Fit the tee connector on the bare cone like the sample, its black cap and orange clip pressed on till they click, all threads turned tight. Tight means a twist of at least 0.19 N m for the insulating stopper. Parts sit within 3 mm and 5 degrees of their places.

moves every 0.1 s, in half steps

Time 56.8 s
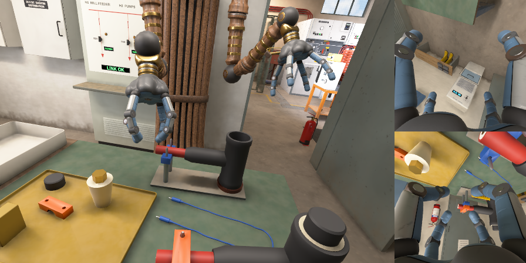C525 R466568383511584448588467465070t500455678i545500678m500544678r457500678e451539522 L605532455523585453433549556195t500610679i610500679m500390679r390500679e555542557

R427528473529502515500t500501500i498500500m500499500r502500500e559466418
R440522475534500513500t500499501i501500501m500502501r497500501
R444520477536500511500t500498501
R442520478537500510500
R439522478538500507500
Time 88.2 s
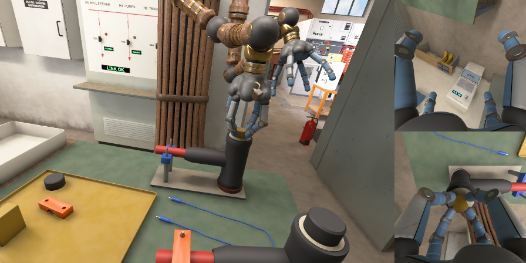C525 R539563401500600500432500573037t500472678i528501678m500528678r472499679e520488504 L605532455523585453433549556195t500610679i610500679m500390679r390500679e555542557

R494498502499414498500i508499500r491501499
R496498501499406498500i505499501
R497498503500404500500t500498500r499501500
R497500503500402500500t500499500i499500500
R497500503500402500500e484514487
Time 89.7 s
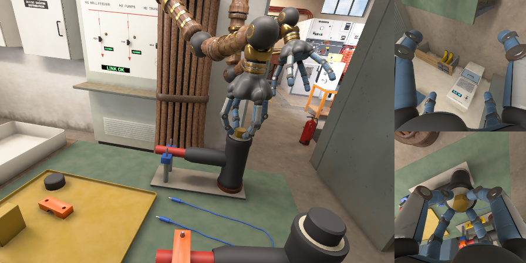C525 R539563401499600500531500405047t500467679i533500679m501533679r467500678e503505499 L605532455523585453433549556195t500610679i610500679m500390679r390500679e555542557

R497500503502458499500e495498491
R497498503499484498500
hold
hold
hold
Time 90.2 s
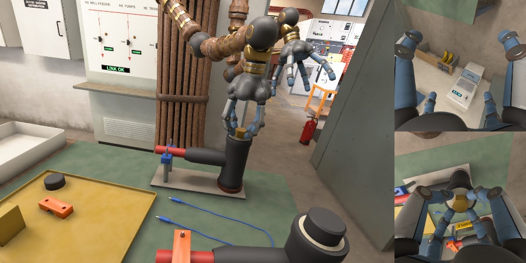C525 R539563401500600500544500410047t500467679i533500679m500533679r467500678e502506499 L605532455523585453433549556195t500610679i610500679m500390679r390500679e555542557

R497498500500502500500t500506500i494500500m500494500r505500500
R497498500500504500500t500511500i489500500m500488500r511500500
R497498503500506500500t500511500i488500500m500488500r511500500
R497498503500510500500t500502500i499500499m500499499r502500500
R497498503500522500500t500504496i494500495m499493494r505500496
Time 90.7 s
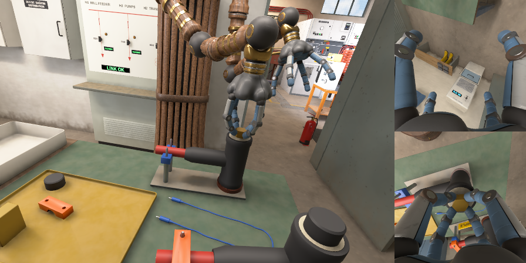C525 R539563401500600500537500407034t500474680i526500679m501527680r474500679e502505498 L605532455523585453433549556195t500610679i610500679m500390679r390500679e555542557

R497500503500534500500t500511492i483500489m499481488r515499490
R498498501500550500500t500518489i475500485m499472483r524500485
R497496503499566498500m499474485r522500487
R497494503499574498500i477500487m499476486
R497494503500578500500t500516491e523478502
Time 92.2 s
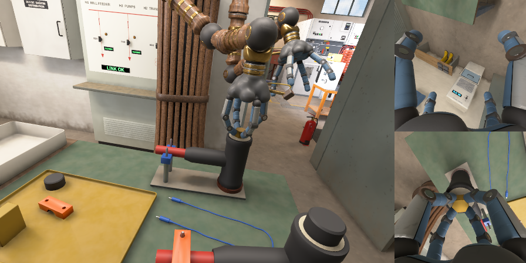C525 R539563402500600500401500483030t500475677i524499677m502524677r477501676e514496503 L605532455523585453433549556195t500610679i610500679m500390679r390500679e555542557

R497494500498536501500m496475486
R497494500498536501500
R497494500500528500500
R497494500499518498500
R497494500499514498500m494475485r519499489
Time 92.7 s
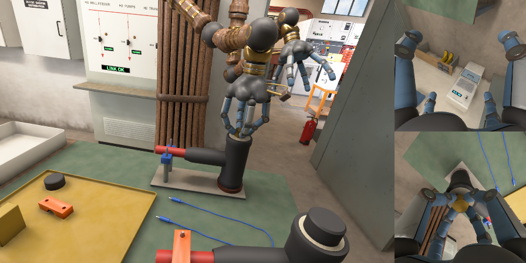C525 R539563402500600500400500508031t500475677i524498677m504525678r478502676e515494504 L605532455523585453433549556195t500610679i610500679m500390679r390500679e555542557

R497494500500514500500
R497498503500500500500i477502486m491475485r519497489
hold
hold
Rt500517490i477503487m491475485r519496489
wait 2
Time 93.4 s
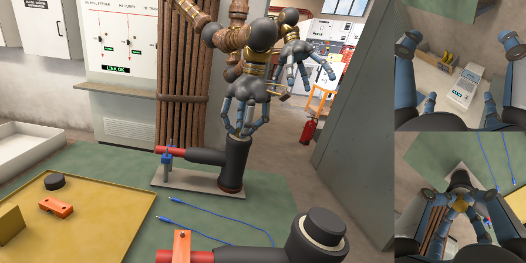C525 R539563402500600500400500508031t500475677i524498677m504525677r478502676e515495504 L605532455523585453433549556195t500610679i610500679m500390679r390500679e555542557

R497498503500508500500i477504486m490475484r518496489
R497498503500518500500
R497498503500524500500i477505487m489475485r518495489
R497498503500526500500
R497498503500522500500t501518490i478507487m487475485r518492489
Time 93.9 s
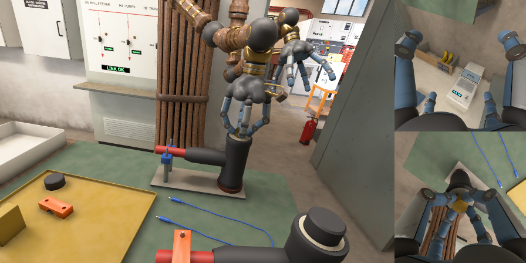C525 R539564401500600500403500523030t500475677i522496676m505524677r476504676e516494504 L605532455523585453433549556195t500610679i610500679m500390679r390500679e555542557

R498498504502516499500
R497496505500512500500t501517490i481510488m486475484r521490488
R498496507500510500500
R500496506499510498500i481512489m484475485r521488488
R500496506499510498500
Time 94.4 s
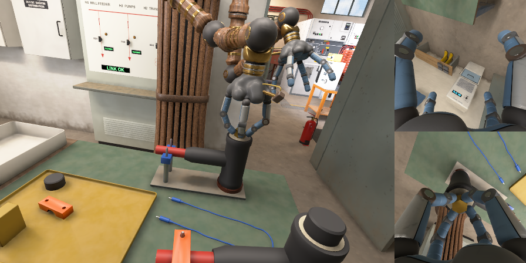C525 R539564401500600500405500531029t500475677i522495676m505524677r476504676e516493504 L605532455523585453433549556195t500610679i610500679m500390679r390500679e555542557

R497498503500498500500t501517491i482513489m483475485r522487487
hold
Rt501517491i483514490m483475485r522485488
hold
Rt501517490i483514490m482475484r522485487
R498498504500502500500t501512493i488508493m487482490r517490491
R500496506500494500500t500504498i496502498m496495498r505497498
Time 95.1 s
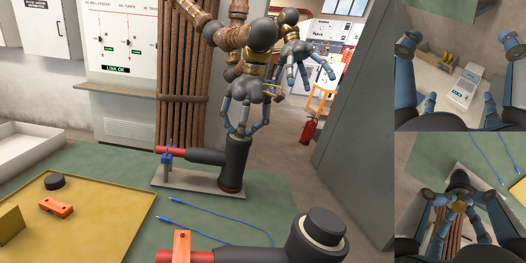C525 R539563401500600500404500528030t500475677i521498676m504524677r475504677e516493503 L605532455523585453433549556195t500610679i610500679m500390679r390500679e555542557

R500496506500490500500t500499500i500499500m500501500r499500500
R498496504500494500500t500499500i501499500m500501500r499500500
Rt500499500i502499500m500501500r499500500
Rt500498499i502500499m500502499r498500499
R497494505t500493500i508501500m498507500r493499500
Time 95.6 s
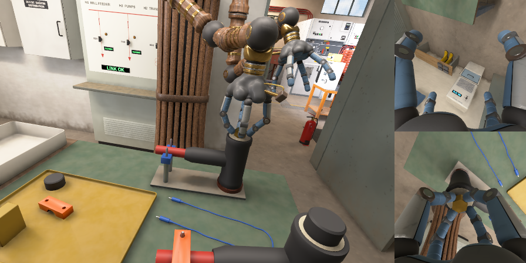C525 R539563401500600500403500523036t500472677i525497676m504527678r473504677e516493503 L605532455523585453433549556195t500610679i610500679m500390679r390500679e555542557

R497482503t500486500i515502501m497516500r487498501
R496466501t500482501i520502502m497519501r482497502
R491450502499500498500t500482501i521501502m498519501r480497501
R483444501495498497500t500487501i517501501m499514501r484498501
R460454500489496493500m499509501
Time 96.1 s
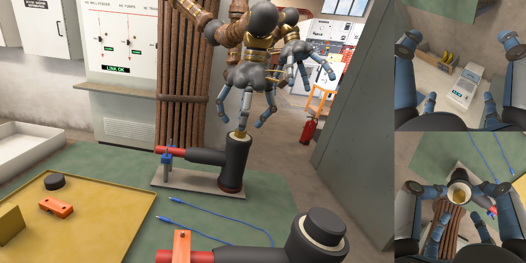C525 R538553401501600498403502523082t500449678i550499678m501550678r450500679e517492505 L605532455523585453433549556195t500610679i610500679m500390679r390500679e555542557

R439470496482496489500
R432486497477494485500t500499500
R431498496471492485500e475552548
R431506496469492485500
R434510496468492487500
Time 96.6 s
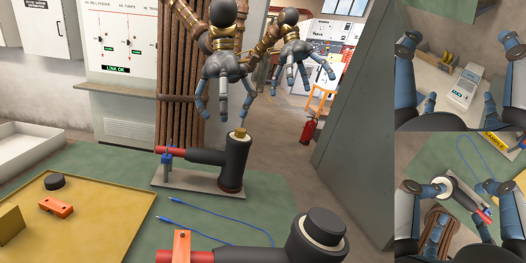C525 R521550399516596476403519514089t500446679i554500678m500554679r446500679e511505518 L605532455523585453433549556195t500610679i610500679m500390679r390500679e555542557

R434512496468492490500
R432516494467492492500
R425520492465492496500
R417524492467490499500
R407526490477490507500
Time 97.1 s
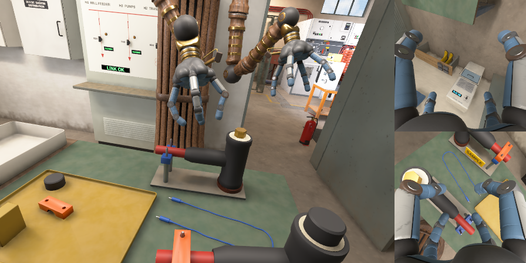C525 R502554396524583449404527498090t500446679i555500678m500554679r446500679e492524531 L605532455523585453433549556195t500610679i610500679m500390679r390500679e555542557

R400530488486490514500
R400534488491490518500
R399536486493490519500
R400538488496490520500
R400538490496490520500
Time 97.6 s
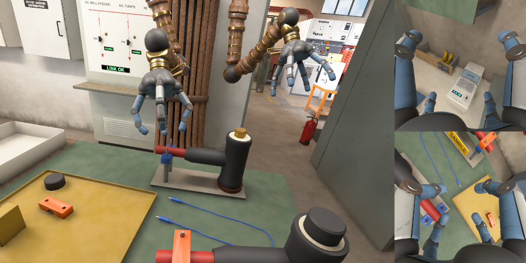C525 R475564391516581444401510486090t500446679i555500678m500554679r446500679e473534531 L605532455523585453433549556195t500610679i610500679m500390679r390500679e555542557

R400538490496488520500
R401538492497488521500
R401540492497490521500
R401540492496490520500
R403540493498490520500
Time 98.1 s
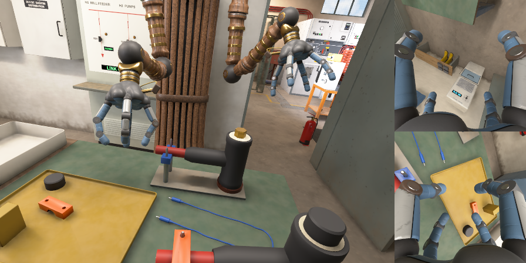C525 R447575388506581442404490476090t500446679i555500678m500554679r446500679e454540530 L605532455523585453433549556195t500610679i610500679m500390679r390500679e555542557

R401540495498490520500
R404540495501490520500
R408538497504490520500e506496474
R426530497510492515500e544484452
R446522498518494509500e567474430
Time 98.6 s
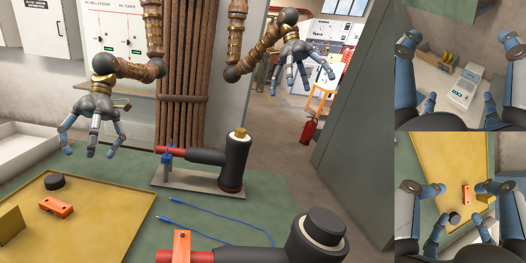C525 R422586386497584446410475465090t500446679i555500678m500555679r446500679e451539524 L605532455523585453433549556195t500610679i610500679m500390679r390500679e555542557

R453518498522494507500e567466415
R453518498525494508500e561456401
R451518497529494507500e542450391
R448520497532494504500e512454393
R446520498533494501500
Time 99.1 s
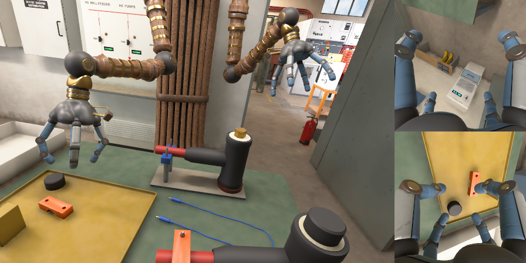C525 R408593386496595469414481453090t500446679i555500678m500555679r446500679e463529499 L605532455523585453433549556195t500610679i610500679m500390679r390500679e555542557

R445522500533492498500
R443526501533492498500
R443530501530494498500
R442536502523496496500
R454538505516498497500
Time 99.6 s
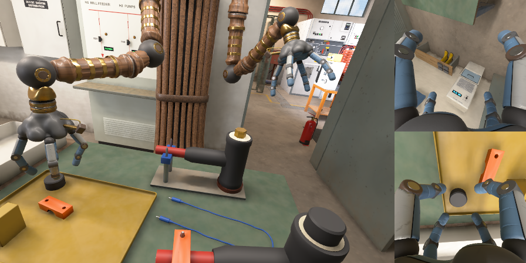C525 R393602386500600497417498444090t500446679i555500678m500555679r446500679e450518475 L605532455523585453433549556195t500610679i610500679m500390679r390500679e555542557

R475534505
R493520504
R498508504498500501500
hold
hold
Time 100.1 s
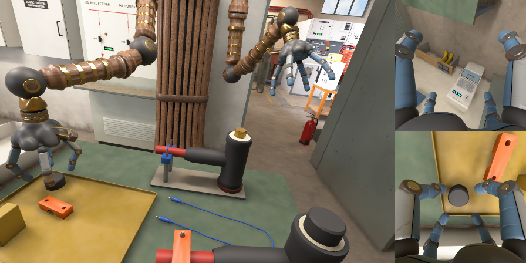C525 R389607387500600500417500444090t500446679i555500678m500555679r446500679e445516472 L605532455523585453433549556195t500610679i610500679m500390679r390500679e555542557

hold
R501498502
hold
R504498502
hold
R503496503
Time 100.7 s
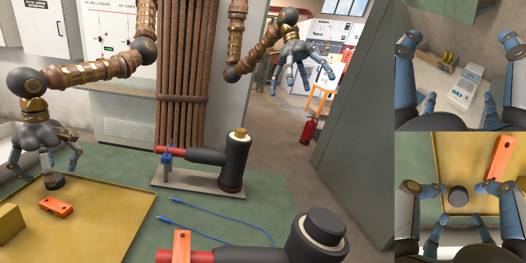C525 R390607387500600500417500444090t500446679i555500678m500555679r446500679e446516473 L605532455523585453433549556195t500610679i610500679m500390679r390500679e555542557

hold
hold
R498510507t500502500i498500501m500497500r503500500
R498522510t500508500i493500501m500491500r508500500
R499532508t500512500i489500500m500487500r512500500
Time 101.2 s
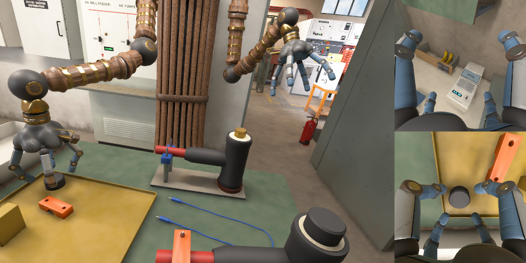C525 R389610388500600500417500444084t500449679i553500679m500551679r448500679e445517473 L605532455523585453433549556195t500610679i610500679m500390679r390500679e555542557

R501534504500500500500t500512500i487500500m500487500r512500500
R500526503t500512500i487500500m500487500r512500500
R500514503t500511500i488500500m500488500r512500500
R501506502t500505500i494500500m500494500r505500500
Rt500499500i499500500m500499500r506500500
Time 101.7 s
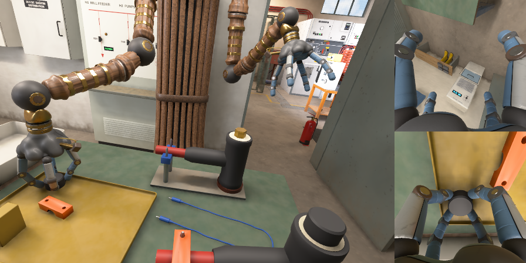C525 R389616388500600500417500444052t500464679i536500680m500536680r464500679e443517473 L605532455523585453433549556195t500610679i610500679m500390679r390500679e555542557

Rt500503498i495500498m500494497r504500498
Rt500507497i490500496m500489495r508500496
Rt500508497i489500496m500489495r508500496
R500498503i490500496m500490496
hold
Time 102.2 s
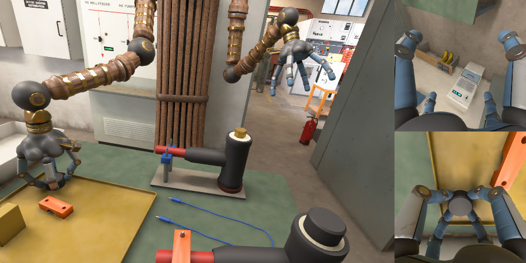C525 R389616388500600500417500444051t500465679i535500679m500535679r465500679e443517473 L605532455523585453433549556195t500610679i610500679m500390679r390500679e555542557

hold
hold
R501482502t500513494i482499492m501480491r518501492
R503464503t500522489i469499484m501468483r530501484e517494499
R512442505491500502500t500528485i461499477m501460476r538501477e538508517
R525430508485500504500r537501478e550524544
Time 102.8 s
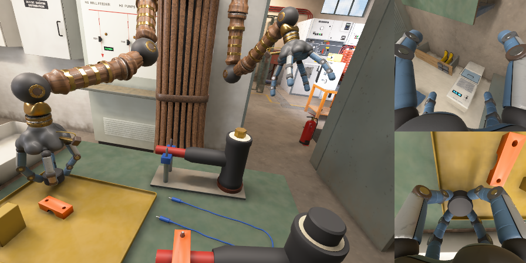C525 R390609388500600497417498444048t500466678i534500678m500534678r467500678e448518475 L604532455523585453434549556195t500610679i610500679m500390679r390500679e555542557

R540436513477500507500e542548580
R549448514468500506500e519566612
R553460516467500504500e495566624
R554468514469498503500e485556618
R553476513467498502500e477546612
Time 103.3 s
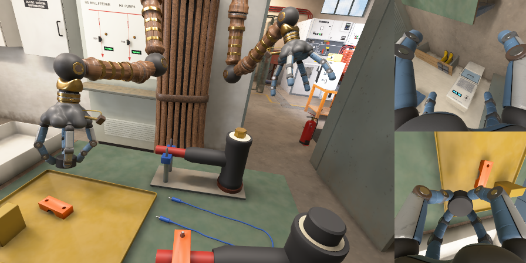C525 R403595390494595471418478447048t500466678i534500678m500534678r467500678e452534505 L605532455523585453433549556195t500610679i610500679m500390679r390500679e555542557

R550480513469498500500e458538609
R550478513470498499500
R553476513475498498500
R556476513480496496500
R561476514482496494500
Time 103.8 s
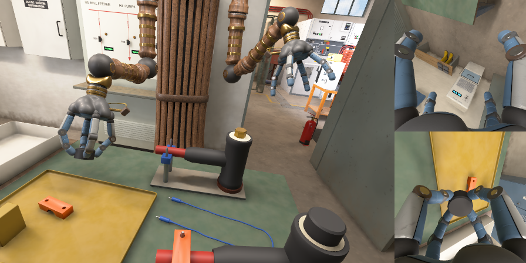C525 R418588392494585448419465453048t500466678i534500678m500534678r467500678e434542531 L605532455523585453433549556195t500610679i610500679m500390679r390500679e555542557

R575470515488496492500i462498478m502461477
R590462516495494488500
R599458515500494487500
R599458515502494490500
R599456515502494490500
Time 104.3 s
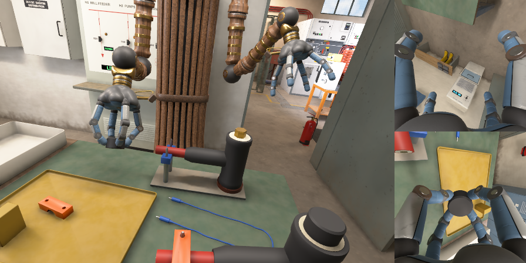C525 R443578395504583444418470451048t500466678i534500678m500534678r467500678e427542536 L605532455523585453433549556195t500610679i610500679m500390679r390500679e555542557

R597456515501494489500
R595456513501494489500
R597456512502494490500
R597456512502494490500
R598456511501496489500
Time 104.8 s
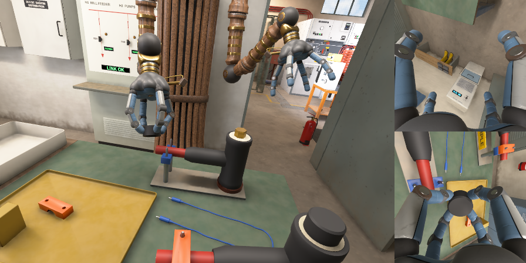C525 R470566399514582445418479446048t500466678i534500678m500534678r467500678e436542533 L605532455523585453433549556195t500610679i610500679m500390679r390500679e555542557

R598458511502496490500e561496485
R597456509501494492500e571492485
R598458511502494490500
R594460509505496490500
R589464506513496497500
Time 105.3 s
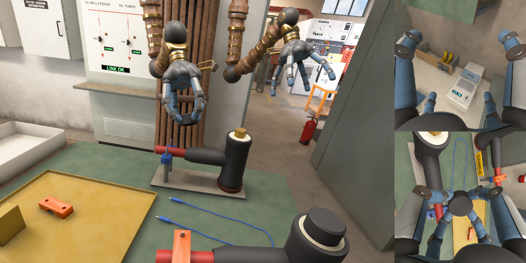C525 R498555401524582448419487442048t500466678i534500678m500534678r467500678e453540529 L605532455523585453433549556195t500610679i610500679m500390679r390500679e555542557

R582468504521496503500
R575470502529496509500
R568474500533498514500
R567478498533498517500
R565482500533498517500
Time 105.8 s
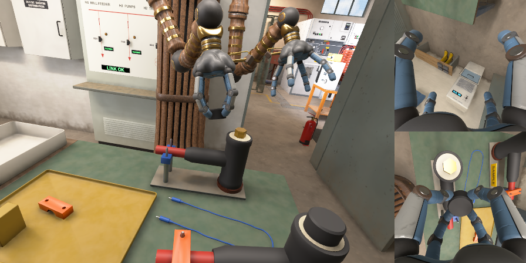C525 R519549402517595473422496438048t500466678i534500678m500534678r467500678e484525514 L605532455523585453433549556195t500610679i610500679m500390679r390500679e555542557

R564484498531500518500
R566490497531500518500
R566502497526500515500
R561516498518500511500m503461477
R541524499509498508500
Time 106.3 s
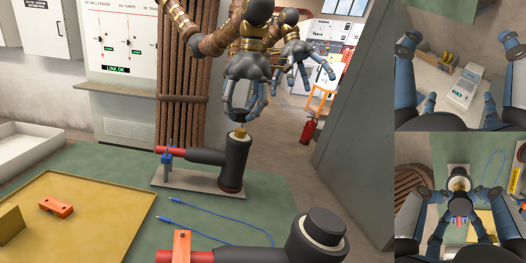C525 R537549401501600498422500437048t500466678i534500678m500534678r467500678e501506497 L605532455523585453433549556195t500610679i610500679m500390679r390500679e555542557

R520526502
R503520503500500500500
hold
hold
hold
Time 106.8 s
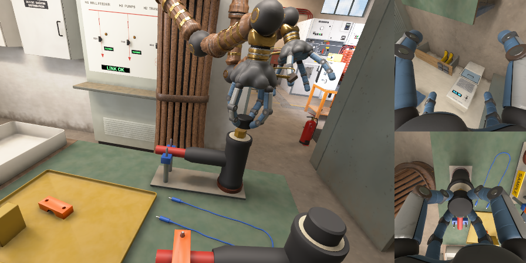C525 R540554402499600500423500437048t500466678i535500678m500534678r467500678e502504496 L605532455523585453433549556195t500610679i610500679m500390679r390500679e555542557

hold
hold
hold
R494498502e506494498
hold
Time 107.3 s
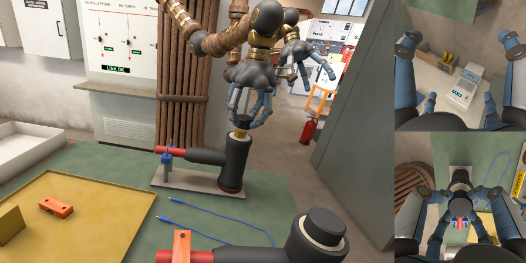C525 R540554401499600500423500437048t500466678i535500678m500534678r467500678e502504497 L605532455523585453433549556195t500610679i610500679m500390679r390500679e555542557

hold
hold
R496506501
R494514502499502498500
R494518502
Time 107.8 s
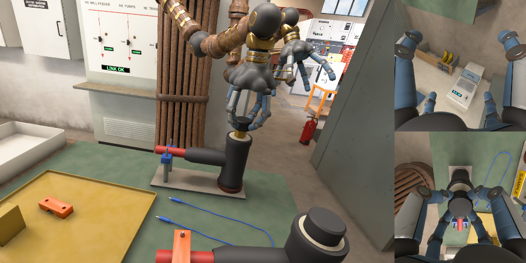C525 R539556401500600500422500437048t500466678i535500678m500534678r467500678e502505497 L605532455523585453433549556195t500610679i610500679m500390679r390500679e555542557

R497518503
R497518503
R497520503
R497522503
R496522501
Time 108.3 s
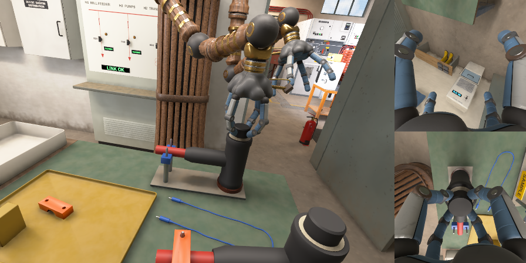C525 R539562401500600500422500437048t500466678i535500678m500534678r467500678e500507498 L605532455523585453433549556195t500610679i610500679m500390679r390500679e555542557

R496518501
R497516503
R497524503
R497530503i462500477m499461476r537500478
hold
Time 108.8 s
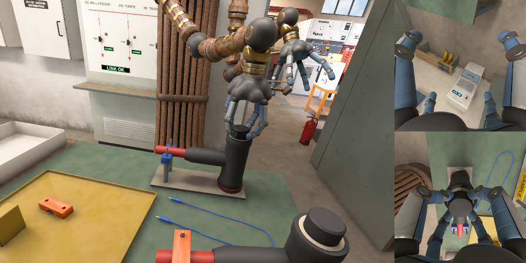C525 R539563402500600499422500437048t500467677i534500678m500534678r467501677e500507498 L605532456523585453433549556195t500610679i610500679m500390679r390500679e555542557

R496528501
hold
hold
R496518501
R496510501
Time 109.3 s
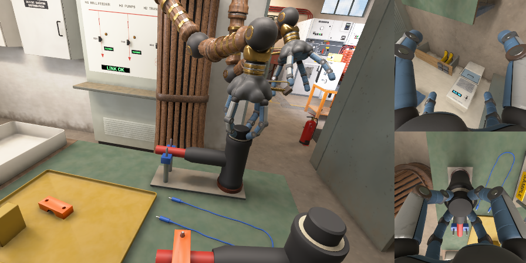C525 R539563401500600500422500437048t500467677i534501678m499534678r467500677e500507497 L605532455523585453433549556195t500610679i610500679m500390679r390500679e555542557

R496502501
R497494503
R497494503
R497494503
hold
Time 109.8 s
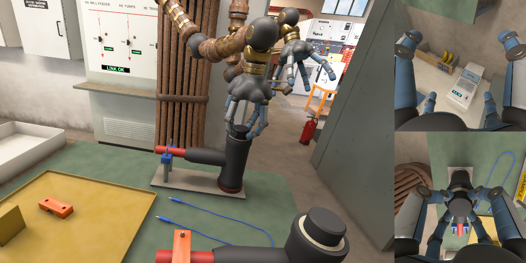C525 R539563401500600500422500437048t500466678i534501678m499534678r466500678e500507498 L605532455523585453433549556195t500610679i610500679m500390679r390500679e555542557

hold
R497496503t500520490i471499485m501469484r529500485
Rt500507497i489500496m500489496r511500496
R497498503t500499500i501500500m500501500r499500500
Rt500499500
Rt500499499i501500499m500501499r499500499
R497496503t500498499i501500499m500501499r499500499
R497484503t500494500i505500500m500506500r494500500
R496466501t500487501i513500500m500513500r487500501
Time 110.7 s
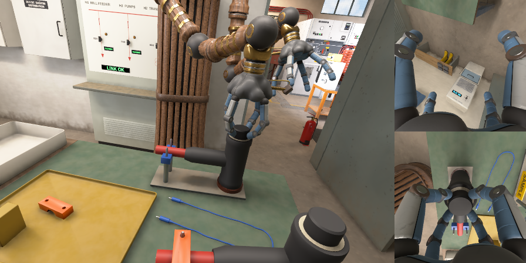C525 R539562401500600500422500437057t500461677i538501678m499538678r463500678e500507498 L605532455523585453433549556195t500610679i610500679m500390679r390500679e555542557

R493446501t500487501i514500501m500514501r486500501
R489436499497500497500
R471440493491500492500m501504500
R451454489484502487500
R440474488477504485500
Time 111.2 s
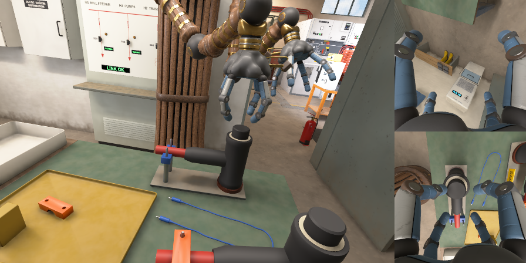C525 R534547399506600493422500438083t500449678i552501679m500551679r449500679e499509500 L605532455523585453433549556195t500610679i610500679m500390679r390500679e555542557

R434490488473502484500m500501500e461552541
R432502487470502483500
R434508488467504483500
R434514488467506483500
R433518489467504486500
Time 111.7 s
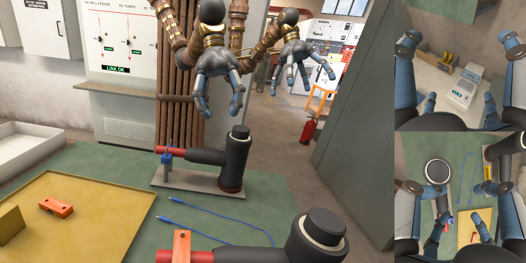C525 R517547394520591464419495441084t500449678i552501679m500552679r449500679e484525513 L605532455523585453433549556195t500610679i610500679m500390679r390500679e555542557

R426524487467504489500
R415530483471506491500
R407536480480508496500
R404540479488508502500
R405542478495508507500
